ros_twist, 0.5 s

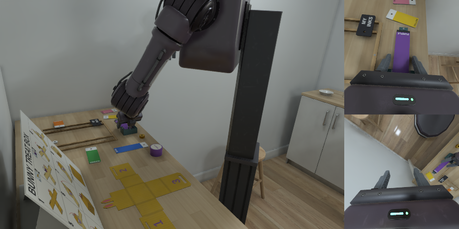R 363 -495 1143, 0 0 -100, 0 100 0, 67. L 471 -149 840, 51 -43 -74, -64 -77 0, 59. Base. Camera -119 870 1379, 30 -88 -38, -94 -34 5

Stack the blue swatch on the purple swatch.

right_twist: {linear: {x: -0.008, y: 0.027, z: -0.023}, angular: {x: 0.02, y: -0.03, z: 0.25}}
right_gripper: {position: 0.063}
left_twist: {linear: {x: -0.002, y: 0.006, z: 0.037}, angular: {x: 0.00, y: 0.00, z: 0.00}}
left_gripper: {position: 0.059}
cmd_vel: {linear: {x: 0.000, y: 0.000}, angular: {z: 0.000}}
